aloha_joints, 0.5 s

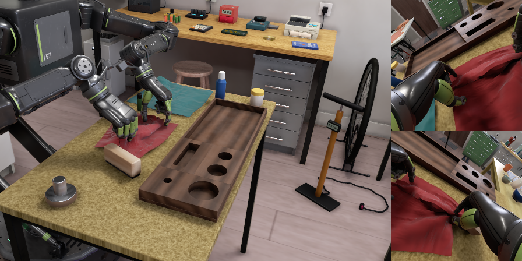R joints 66 54 -71 131 -134 81 -104, 433 -153 40, 0 14 -99, 100 0 0, 0, tips 14 39 124, 16 56 124, 7 45 63, -10 43 57, -21 42 52. L joints 74 30 -86 121 38 -84 95, 444 16 17, 1 -20 -98, -100 -1 -1, 39, tips 15 -10 124, 15 -83 125, 7 -44 74, -10 -40 66, -22 -39 59. Torso joints 291. Base. Camera 907 -944 574, -28 83 -48, 94 35 5
[1.294, 0.526, -1.501, 2.104, 0.668, -1.460, 1.656, 0.40, 0.015, -0.010, 0.124, 0.015, -0.083, 0.125, 0.007, -0.044, 0.074, -0.010, -0.040, 0.066, -0.022, -0.039, 0.059, 1.147, 0.949, -1.232, 2.284, -2.347, 1.414, -1.814, 0.00, 0.014, 0.039, 0.124, 0.016, 0.056, 0.124, 0.007, 0.045, 0.063, -0.010, 0.043, 0.057, -0.021, 0.042, 0.052, 0.291, 0.000, 0.000, 0.000]

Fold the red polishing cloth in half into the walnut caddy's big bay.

[1.288, 0.526, -1.501, 2.127, 0.662, -1.478, 1.671, 0.30, 0.015, -0.016, 0.124, 0.015, -0.075, 0.125, 0.006, -0.044, 0.074, -0.010, -0.040, 0.065, -0.021, -0.039, 0.059, 1.146, 0.949, -1.232, 2.284, -2.347, 1.414, -1.814, 0.00, 0.016, 0.045, 0.122, 0.016, 0.052, 0.123, 0.007, 0.045, 0.063, -0.010, 0.042, 0.057, -0.021, 0.041, 0.051, 0.291, 0.000, 0.000, 0.000]
